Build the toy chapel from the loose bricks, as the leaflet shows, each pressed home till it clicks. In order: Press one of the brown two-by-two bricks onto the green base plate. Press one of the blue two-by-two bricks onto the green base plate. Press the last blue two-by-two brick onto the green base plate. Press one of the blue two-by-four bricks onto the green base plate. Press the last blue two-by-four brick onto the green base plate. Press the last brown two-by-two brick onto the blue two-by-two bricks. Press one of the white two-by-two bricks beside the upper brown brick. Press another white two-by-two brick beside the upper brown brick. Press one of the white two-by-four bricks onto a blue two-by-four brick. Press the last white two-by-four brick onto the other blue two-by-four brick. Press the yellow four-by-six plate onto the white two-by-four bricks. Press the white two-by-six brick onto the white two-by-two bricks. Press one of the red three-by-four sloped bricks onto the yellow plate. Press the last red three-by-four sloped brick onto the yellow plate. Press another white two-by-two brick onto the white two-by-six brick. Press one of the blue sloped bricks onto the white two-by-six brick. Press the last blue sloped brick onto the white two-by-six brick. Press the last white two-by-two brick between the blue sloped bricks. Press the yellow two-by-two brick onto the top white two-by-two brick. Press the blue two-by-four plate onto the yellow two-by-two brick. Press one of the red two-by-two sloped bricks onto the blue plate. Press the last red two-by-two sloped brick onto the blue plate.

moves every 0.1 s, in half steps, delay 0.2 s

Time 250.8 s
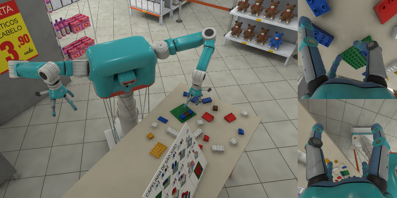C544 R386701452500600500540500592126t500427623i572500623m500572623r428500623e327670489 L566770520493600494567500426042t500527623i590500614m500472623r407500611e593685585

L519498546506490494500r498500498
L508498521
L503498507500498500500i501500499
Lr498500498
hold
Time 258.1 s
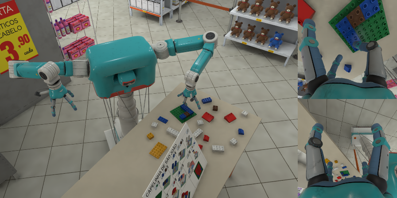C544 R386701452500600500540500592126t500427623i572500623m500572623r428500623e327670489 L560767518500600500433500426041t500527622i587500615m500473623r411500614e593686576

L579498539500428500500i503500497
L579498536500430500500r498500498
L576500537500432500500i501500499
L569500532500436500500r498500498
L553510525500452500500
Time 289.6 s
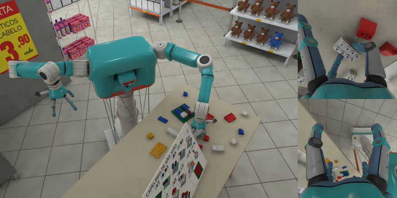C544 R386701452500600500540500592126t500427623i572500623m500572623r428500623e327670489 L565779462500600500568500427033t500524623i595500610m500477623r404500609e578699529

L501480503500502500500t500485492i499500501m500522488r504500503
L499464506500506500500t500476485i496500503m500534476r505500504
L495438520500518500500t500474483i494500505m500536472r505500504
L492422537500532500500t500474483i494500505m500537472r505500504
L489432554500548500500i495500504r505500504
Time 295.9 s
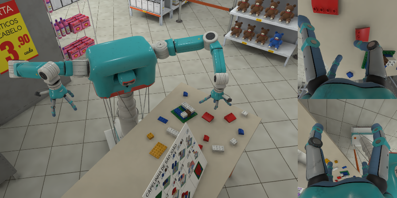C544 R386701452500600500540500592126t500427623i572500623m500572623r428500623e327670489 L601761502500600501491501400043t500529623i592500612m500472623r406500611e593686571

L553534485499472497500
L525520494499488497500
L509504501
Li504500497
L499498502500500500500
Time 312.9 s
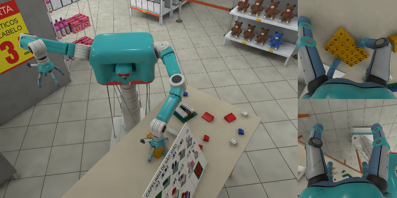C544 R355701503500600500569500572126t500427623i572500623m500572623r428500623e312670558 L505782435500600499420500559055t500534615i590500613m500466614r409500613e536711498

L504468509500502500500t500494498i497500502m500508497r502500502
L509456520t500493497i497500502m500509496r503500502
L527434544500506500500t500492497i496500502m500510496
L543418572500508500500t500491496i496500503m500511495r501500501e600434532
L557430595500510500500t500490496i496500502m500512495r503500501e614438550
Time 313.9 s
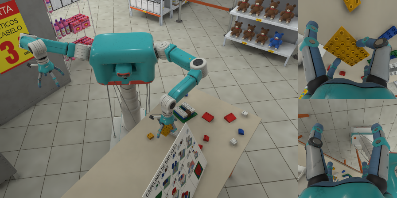C544 R355701503500600500569500572126t500427623i572500623m500572623r428500623e312670558 L520761461500600499427501568054t500535615i580500619m500467614r417500618e568692514

L570500617500514500500i497500501r504500502
L568498616503514499500
L564498611503514499500
L558498601500512500500
L545502576500510500500r502500501
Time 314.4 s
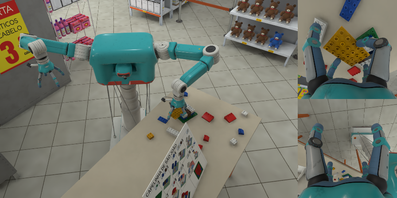C544 R355701503500600500569500572126t500427623i572500623m500572623r428500623e312670558 L538761493500600499436501577054t500534615i575500622m500467614r422500621e589687540

L530504551
L513508524503502499500
L505512508
hold
L500502500
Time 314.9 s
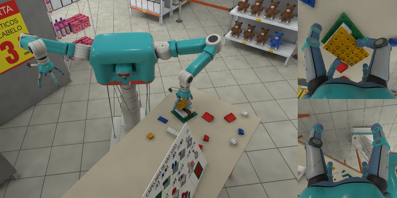C544 R355701503500600500569500572126t500427623i572500623m500572623r428500623e312670558 L548762510500600499442501581054t500534615i575500621m500467614r424500622e595684560

hold
hold
L501506498502500504500
L502516497506502506500
L502518497
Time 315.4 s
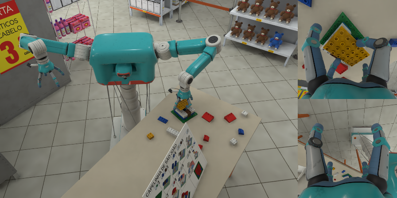C544 R355701503500600500569500572126t500427623i572500623m500572623r428500623e312670558 L548764510500600500442500581054t500534615i575500621m500467614r424500622e595684559

L501514498502500501500
L499510502
L499508502
hold
L501500498
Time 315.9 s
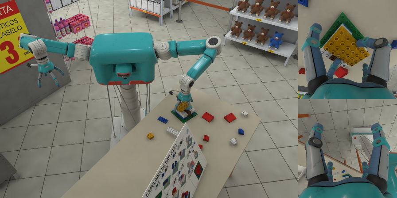C544 R355701503500600500569500572126t500427623i572500623m500572623r428500623e312670558 L548768510497600503442496582054t500534615i575500621m500467614r424500622e595686557

L503500499
L502500504
L501502503
L499504502
L499510502
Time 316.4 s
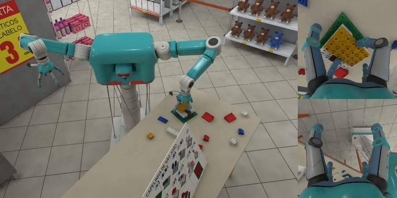C544 R355701503500600500569500572126t500427623i572500623m500572623r428500623e312670558 L548769510498600503442496582054t500535615i575500621m500467613r424500622e595686557

L501514503
L501516503502500501500
L501518503
L501518503
Lt500492499i501500500m500512497r499500499
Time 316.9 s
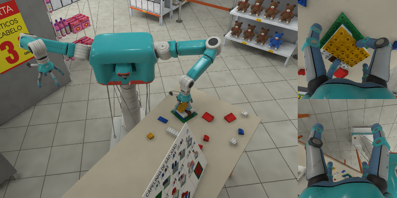C544 R354701504500600500569500572126t500427623i572500623m500572623r428500623e312670558 L548769510497600503442496582055t500534614i575500621m500466612r424500622e595687557

Lt500495500i504500499m500508499r496500498
Li507500497r493500496
Li508500496r492500496
L501520503t500495501i507500496r493500496
L502526504
L501530505e497506486
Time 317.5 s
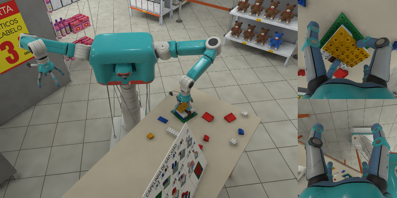C544 R354701504500600500569500572126t500427623i572500623m500572623r428500623e312670558 L548770510497600503442496581055t500535613i581500619m500466611r419500619e595687556

L501534505503500499500
L501534505i502500499r498500499
L503534507
hold
hold
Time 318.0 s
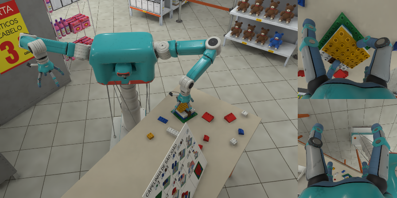C544 R354701504500600500569500572126t500427623i572500623m500572623r428500623e312669558 L548771510497600503442496582056t500535612i586500616m500465609r414500616e595686556

L504532505
L504534505
L504536505
hold
L504536505
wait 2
L504520505t500497501m500505501
L502506504500500500500t500500501m500501500
L501498503t500501501m500499502
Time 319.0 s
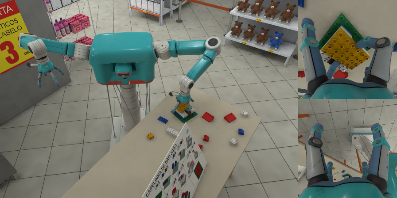C544 R354701504500600500569500572126t500427623i572500623m500572623r428500623e312669558 L548771510497600503442496582057t500534610i587500616m500464609r413500616e595687556

L501490503t500502502m500497503
L501490503t500504504m500496504
L499490502t500507508i503500498m500493509r497500498
L500480500t500505507i506500496m500496508r494500496
L500470500t500502505i507500495m500498507r493500495
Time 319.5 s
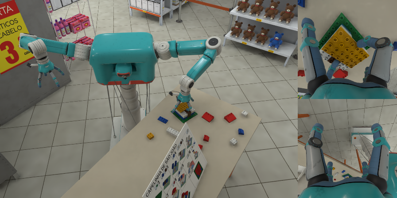C544 R355701503500600500569500572126t500427623i572500623m500572623r428500623e312669558 L548770511497600503442496582062t500536613i587500616m500461612r413500616e595686557

L498472499i505500496m500501504r494500495
L498482499t500496500i504500496m500509496r496500496
L499492502t500492495m500508495
L502496501t500492493
L502496501498500499500t500496495m500504495
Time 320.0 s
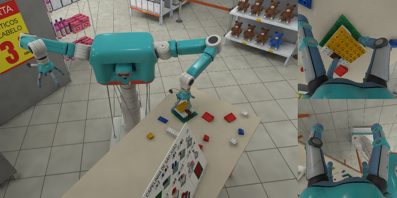C544 R355701503500600500569500572126t500427623i572500623m500572623r428500623e312669558 L548765510497600503442496582068t500540620i595500610m500459621r406500611e595684558

Lm500504495
Lt500500499m500505495
L499500502t500499499m500505498
Lt500498498m500505499
L499500502498500499500t500497498m500505500
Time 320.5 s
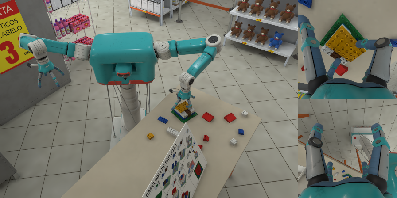C544 R355701503500600500569500572126t500427623i572500623m500572623r428500623e312669558 L548764510497600502442497582051t500533614i593500612m500468612r408500612e595684559

L502498501t500496498m500505500
L502498501m500505500
Lt500497500m500505500
Lt500498500m500505500
L500500500499500497500t500497500m500505500
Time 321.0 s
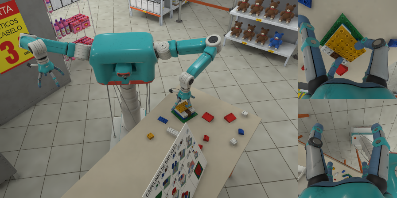C544 R355701503500600500569500572126t500427623i572500623m500572623r428500623e312669558 L548764510498600501442498582040t500529611i593500612m500475611r408500612e595684559

L500502500t500494500m500505500
L499504502m500505500
L501504503t500495500m500505500
L501504503498500499500t500496500m500505500
L502504501t500496500m500505500
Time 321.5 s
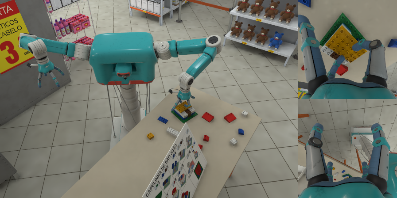C544 R355701503500600500569500572126t500427623i572500623m500572623r428500623e312669558 L548765510499600501442499582027t500523611i593500612m500482611r408500612e595684558

Lt500496500m500506500
L500502500t500495500m500506500
L500504500t500495500m500506500
L499504502498500499500t500495499m500506499
L499504502t500495499m500506499
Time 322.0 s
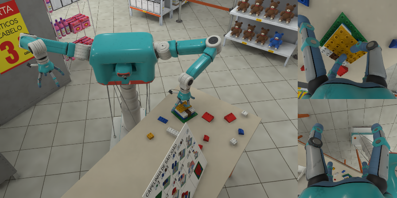C544 R355701503500600500569500572126t500427623i572500623m500572623r428500623e312669558 L548766510500600500442499582014t500517612i593500612m500490612r408500612e595685558

L499506502t500495500
L502510501t500495500
L501514503t500495500
L501518503503500499500t500495500
L502524504
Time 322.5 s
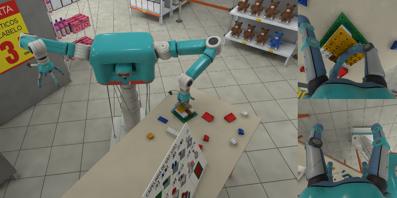C544 R355701503500600500569500572126t500427623i572500623m500572623r428500623e312669558 L548769510500600500442500582000t500509611i593500612m500497611r408500612e595686557

L505528503t500497502
L506534501
L506534501
hold
Lt500504503m500499501
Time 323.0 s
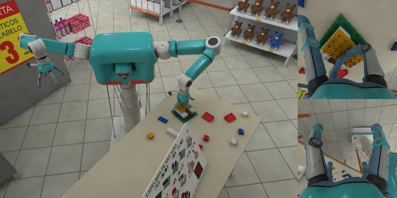C544 R354701504500600500569500572126t500427623i572500623m500572623r428500623e312669558 L548770511501600500443501582000t500505608i593500612m500495609r408500612e595686556

Lt500501502i503500498m500503499r497500498
Lt500498500i499500500m500507496r500500499
L506528501t500496501i497500503m500509496r503500502
L505530503i495500504r505500504
L506532501i495500504r505500504
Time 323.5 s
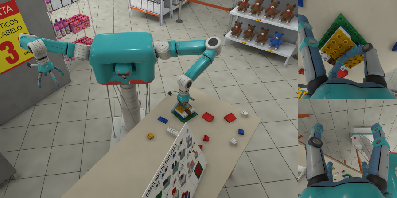C544 R354701504500600500569500572126t500427623i572500623m500572623r428500623e312669558 L548771511501600500443501582000t500505605i593500611m500495606r407500611e595687556

Li495500504r506500504
Li494500504m500508498r506500504
L507532504r506500504
Li498500501r506500503
Li497500501r505500503
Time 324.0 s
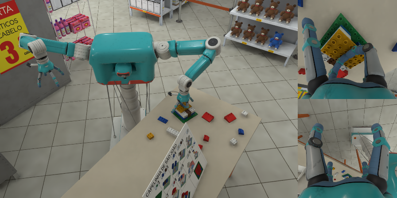C544 R354701504500600500569500572126t500427623i572500623m500572623r428500623e312669558 L548771511501600499442501582000t500506604i586500616m500495606r414500617e595687556

L505530503
L505522503502500501500i496500502r504500502
L503510502500500500500i495500503r502500501
L502498501
L500488500i496500502r501500500
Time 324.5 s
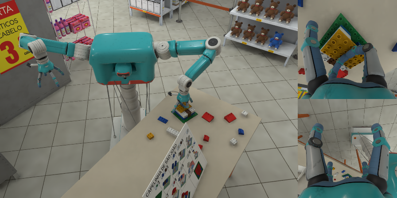C544 R354701504500600500569500572126t500427623i572500623m500572623r428500623e312669558 L548771511501600499443501582000t500505605i581500619m500495606r421500621e595687556

L500478500t500499501i503500498m500505498r496500498
L499470502t500503501i513500492m500497500r489500493
L499474502t500506503i515500491m500493502r484500490
L501484498t500498502i515500489m500502502r485500489
L508496491t500497502m500503502
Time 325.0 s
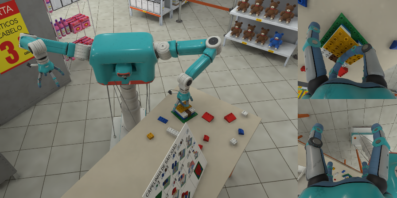C544 R355701503500600500569500572126t500427623i572500623m500572623r428500623e312669558 L548767511501600499442501582000t500506609i581500619m500495609r419500619e595685558

L514506485
L515510483502500501500t500499499m500502498
L515510483t500497498i502500498m500505497r499500499
L509510489i501500499r501500500
L502508497i499500500r501500501
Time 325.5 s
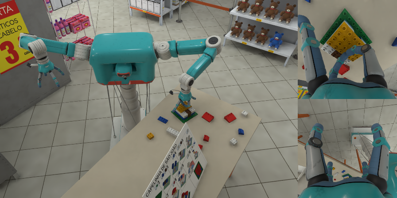C544 R355701503500600500569500572126t500427623i572500623m500572623r428500623e312669558 L550766508501600500443501582000t500506612i592500612m500495612r407500611e595685558

L500510500m500504497
L501516503r499500499
L500520504502500501500i502500498
L501526505t500495497m500507495
L501532505t500493496i501500499m500512493r504500503
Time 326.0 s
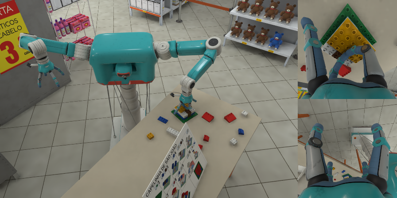C544 R355701503500600500569500572126t500427623i572500623m500572623r428500623e312669558 L551769507500600500442501582000t500505611i588500615m500496610r409500613e595687556

L503534507i499500500r505500504e497506489
L503534507r505500504
Li500500499r505500504
Li501500499r503500502
hold
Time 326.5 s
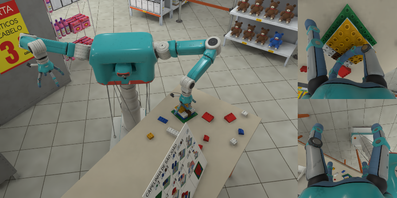C544 R354701504500600500569500572126t500427623i572500623m500572623r428500623e312670558 L551770507500600499443501582000t500504607i584500618m500495608r412500616e595686556

L503532507
L502522504502500501500r501500500
L502510504500500500500r501500501
L501498503r502500501
L501486503m500511494r503500502
L499472502t500496497i506500496m500508495r499500499
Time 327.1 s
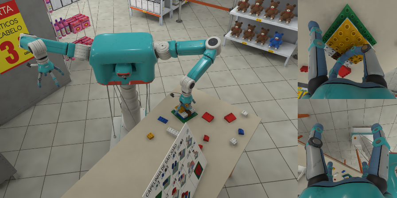C544 R354701503500600500569500572126t500427623i572500623m500572623r428500623e312670558 L551770507500600499443501582000t500504609i581500620m500496609r416500618e595686556

L498462499t500501499i512500491m500500498r493500495
L496466495t500512500i511500492m500487500r486500490
L495474490500498500500t500520501i514500489m500478500
L491484483500496500500t500525503m500472505r492500493
L488494481501494498500t500522508i508500493m500470513
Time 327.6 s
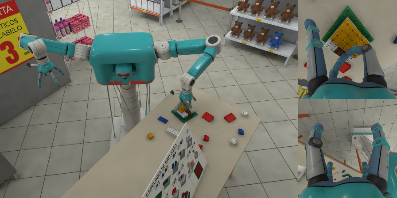C544 R355701503500600500569500572126t500427623i572500623m500572623r428500623e312670558 L551764506501600500443501582000t500508610i586500616m500494610r412500615e595684558

L489498479501494498500t500526511i503500497m500474511
L489498479500494500500t500525508m500471507
L489498479500494500500t500522504m500478502
L487498478501494498500
L488498477501494498500t500508500m500494500
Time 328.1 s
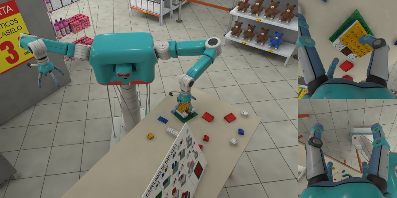C544 R355701503500600500569500572126t500427623i572500623m500572623r428500623e312670558 L548762501501600500439501579079t500546622i596500609m500454623r404500608e593685552

L487498478
L489498479500496500500
L489498479501494498500
L489498479501494498500
L486498480500494500500
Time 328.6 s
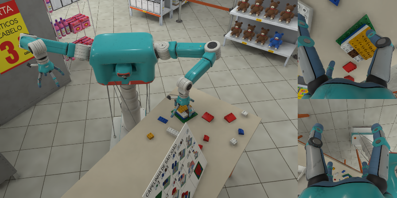C544 R355701503500600500569500572126t500427623i572500623m500572623r428500623e312670558 L545762496502600501436500577107t500560623i596500608m500440623r404500608e591687545

L486498480500494500500
L489496479501496498500
L489496479501496498500
L489498479500494500500
L489498479500494500500
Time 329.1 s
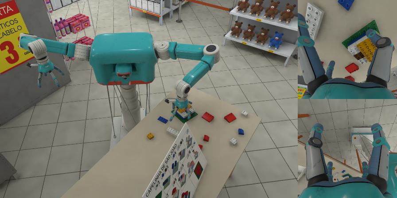C544 R355701503500600500569500572126t500427623i572500623m500572623r428500623e312670558 L542762489503600502431500573108t500561623i596500608m500439623r404500608e588688538

L487498478501494498500
L487496478501494498500e484496476
L489496479
L489498479500496500500
L489498479500494500500
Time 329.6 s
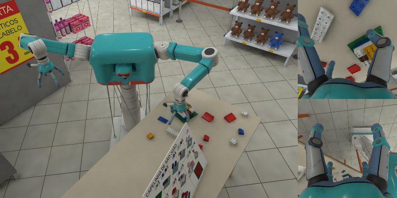C544 R355701503500600500569500572126t500427623i572500623m500572623r428500623e312670558 L539762484504600503428500569108t500561623i596500608m500439623r404500608e585689532

L487498478501494498500
L489498479501494498500
L489498479500494500500
L489496479500494500500
L487496478501496498500
